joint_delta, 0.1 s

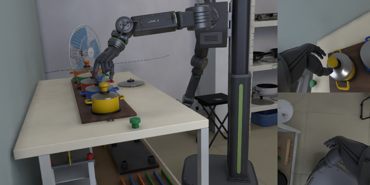R joints 7 23 -59 25 134 -12 26, 276 -276 442, 27 72 -64, 10 -68 -73, 81, tips 13 -10 103, 18 89 104, 3 90 105, -11 90 102, -24 88 86. L joints 64 91 -69 71 68 -56 43, 428 715 990, 0 0 -100, -59 -81 0, 43, tips 17 -12 104, 20 -69 105, 5 -66 105, -9 -34 50, -18 -34 45. Torso joints 729. Base. Camera 54 1670 1177, 25 -94 -24, -97 -24 -6

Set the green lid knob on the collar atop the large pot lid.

R500501498502500501502500i500500500r500500500 L483525487471502506545506t496503500i500499500m500496500r500500503l500500502 B500500500
